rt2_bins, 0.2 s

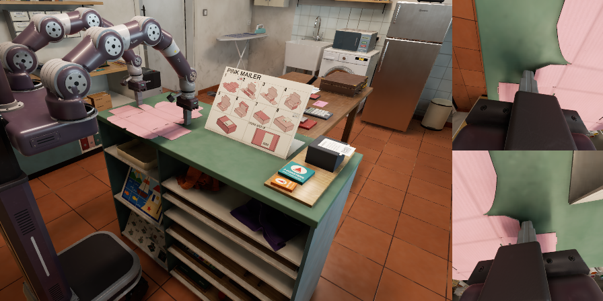R 555 -170 21, -1 2 -100, 1 -100 -2, 0. L 550 191 22, 0 -2 -100, 1 -100 2, 0. Base. Camera -267 -1028 551, 69 52 -50, 62 -78 4

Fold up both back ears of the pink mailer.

0 128 129 124 126 127 128 255 128 127 124 130 129 128 255 128 128 128
